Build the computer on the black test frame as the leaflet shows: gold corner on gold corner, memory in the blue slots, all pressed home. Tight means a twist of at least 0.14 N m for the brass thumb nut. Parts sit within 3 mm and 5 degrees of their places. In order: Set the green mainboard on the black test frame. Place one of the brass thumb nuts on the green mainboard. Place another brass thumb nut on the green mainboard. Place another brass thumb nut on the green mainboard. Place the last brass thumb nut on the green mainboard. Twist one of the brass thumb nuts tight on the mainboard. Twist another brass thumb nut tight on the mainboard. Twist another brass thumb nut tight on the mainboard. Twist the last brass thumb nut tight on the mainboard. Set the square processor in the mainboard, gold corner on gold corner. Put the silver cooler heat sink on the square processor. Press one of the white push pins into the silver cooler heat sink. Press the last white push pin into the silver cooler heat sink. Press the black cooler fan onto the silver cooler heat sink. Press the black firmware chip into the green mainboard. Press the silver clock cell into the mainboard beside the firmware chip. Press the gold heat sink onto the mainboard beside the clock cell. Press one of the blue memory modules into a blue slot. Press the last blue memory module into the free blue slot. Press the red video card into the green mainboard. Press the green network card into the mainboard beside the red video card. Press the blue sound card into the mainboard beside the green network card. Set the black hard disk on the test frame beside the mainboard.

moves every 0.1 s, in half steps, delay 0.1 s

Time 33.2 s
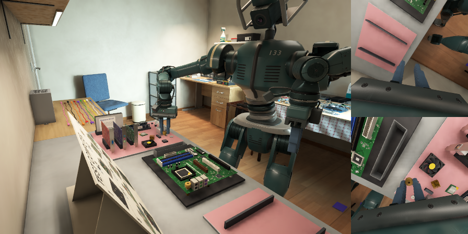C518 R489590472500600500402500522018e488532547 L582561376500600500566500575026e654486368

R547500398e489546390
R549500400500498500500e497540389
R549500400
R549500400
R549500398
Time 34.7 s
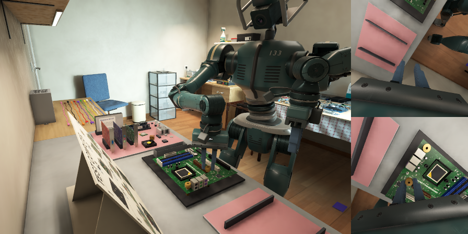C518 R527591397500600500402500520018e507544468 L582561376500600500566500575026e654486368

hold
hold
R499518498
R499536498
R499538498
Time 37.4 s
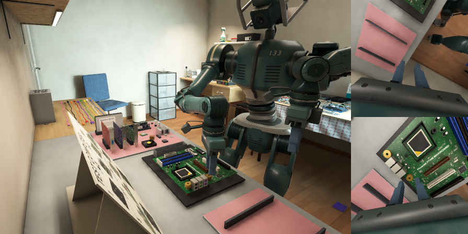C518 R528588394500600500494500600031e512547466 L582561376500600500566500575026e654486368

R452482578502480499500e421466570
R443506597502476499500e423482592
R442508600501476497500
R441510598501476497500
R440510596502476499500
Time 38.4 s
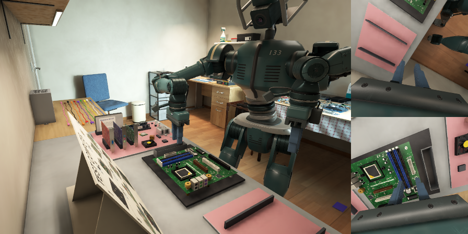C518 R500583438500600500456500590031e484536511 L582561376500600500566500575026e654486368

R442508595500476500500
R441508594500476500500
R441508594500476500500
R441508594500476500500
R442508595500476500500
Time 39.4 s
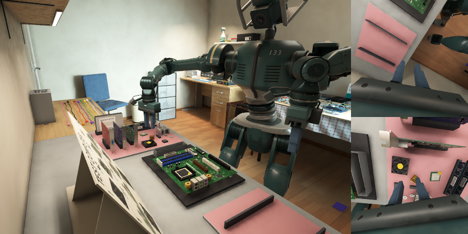C518 R467587489500600500422500562031e491518558 L582561376500600500566500575026e654486368

R442508595500476500500
R439508594501476502500
R439508594501476502500
R441508594500476500500
R441508594500474500500
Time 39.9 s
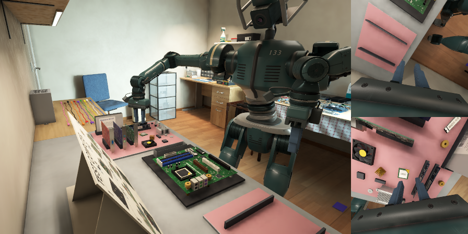C518 R451589514500600500410500543031e497509568 L582561376500600500566500575026e654486368

R441510594500474500500
R447514587500476500500
R464526560501484502500
R482534529
R493524509
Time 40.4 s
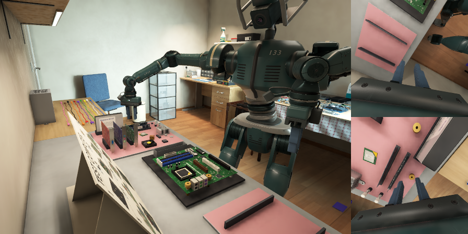C518 R437593537500600500403500524031e498508569 L582561376500600500566500575026e654486368

hold
R500500500
hold
R500504500
R502518499
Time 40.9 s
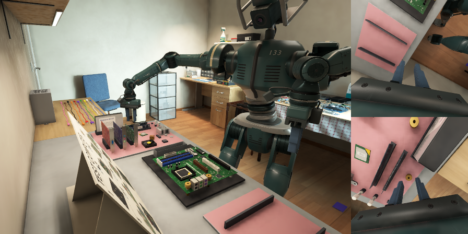C518 R436596538499600500403499524031e497510568 L582561376500600500566500575026e654486368

R503534501
R503536501
R500526500
R500514500
hold
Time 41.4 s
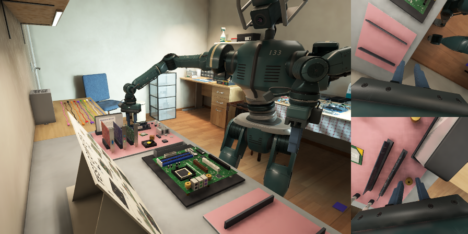C518 R436603538500600500403499524031e496512566 L582561376500600500566500575026e654486368

R500500500
R499498498500498500480
hold
R500500500
hold
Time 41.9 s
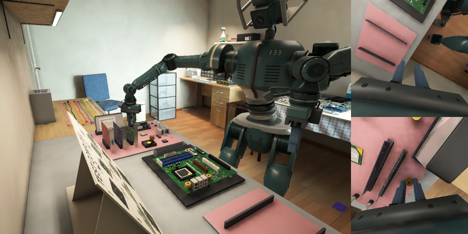C518 R436603538500600500403499523019e496513566 L582561376500600500566500575026e654486368

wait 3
R500500500500500500504
R501502502
hold
hold
L500500500
hold
hold
R501480502
R502454499
R503424486500498500500
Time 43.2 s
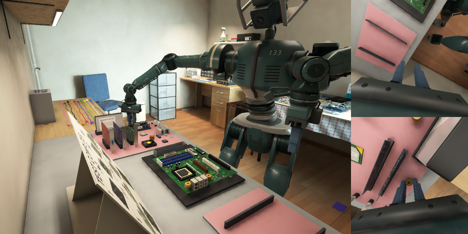C518 R437602538500600500403500523018e496512567 L582562376500600500566500575026e654486368

R510410468500492500500
R523424441500478500500
R534450415499464498500
R539470400499458498500
R541476394500458500500
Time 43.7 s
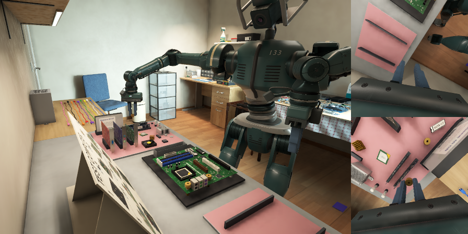C518 R440584529499600500401499512018e499507569 L583561376500600500566500575026e654486368

R542478396500458500500
R542478396500458500500
R540478397497458499500
R540478397497458499500
R542478396500458500500e464532439
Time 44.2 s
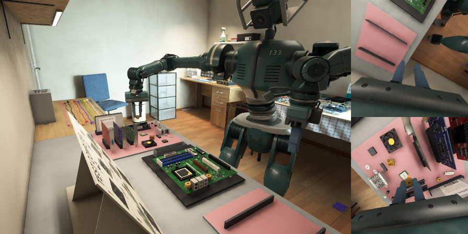C518 R453577499500600500405500469018e493515562 L582561376500600500566500575026e654486368

R541478394500460500500
R539476395500460500500
R542478396500458500500
R542478396500458500500
R542478396500460500500
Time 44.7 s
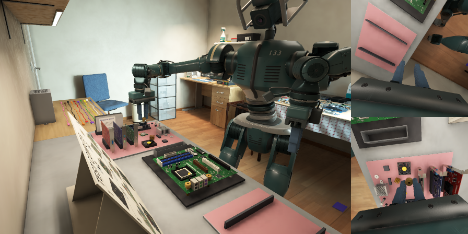C518 R464571471500600500423500436018e484523543 L582561376500600500566500575026e654486368

R540478397498460501500
R540480397498460501500
R540480397500458500500
R539488400500458500500
R533522417498466501500
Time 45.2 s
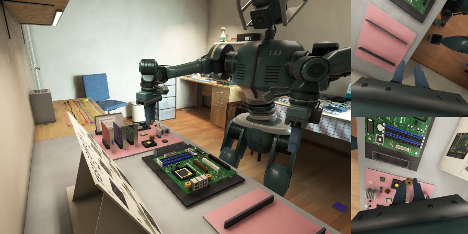C518 R474566446500600500449500414018e481527516 L582561376500600500566500575026e654486368

R525564440498478501500
R513594469498488501500
R504602490
R500584500
R501558502
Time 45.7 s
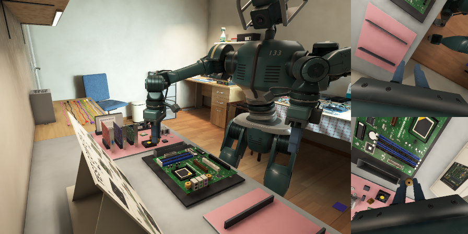C518 R481582430499600500471500404018e484534504 L582561376500600500566500575026e654486368

R501530502
hold
hold
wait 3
R499498498
hold
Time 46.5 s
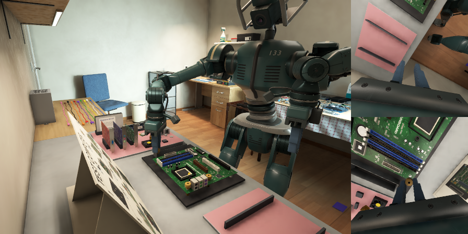C518 R481590430499600499470499405018e485537505 L583561376500600500566500575026e654486368

hold
hold
R499518498
R498534496502500499500
R499536498
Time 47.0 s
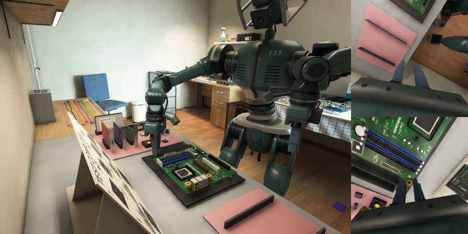C518 R481591429499600499470499405018e485537505 L583561376500600500566500575026e654486368

R499524498
R500512500
hold
hold
R503504501498548501500
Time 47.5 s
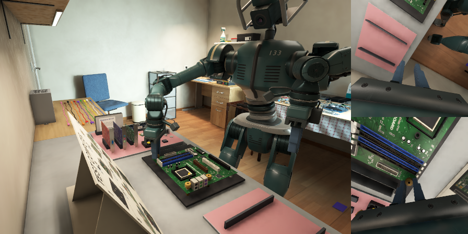C518 R481597429500600501470500405018e486539504 L583561376500600500566500575026e654486368

R503502503498598501500
R503502503499618498500
R504502500499620498500
R504502500500620500500
R504502500500612500510
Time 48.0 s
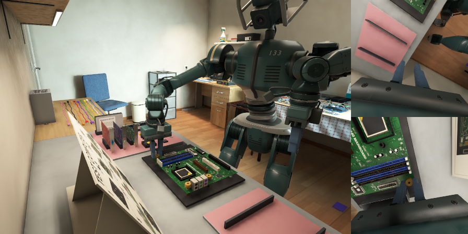C518 R481597430500600500407500462018e487542505 L583561376500600500566500575026e654486368

R504500498500572500505
R502498499500528500500
hold
hold
hold
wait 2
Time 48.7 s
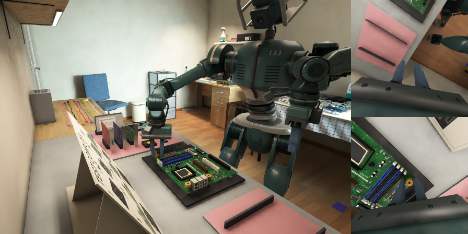C518 R482597430500600500400500504023e488544504 L582561376500600500566500575026e654486368

R500480500
R500456500
R498426501
R494408507500502500503
R482416520500518500500
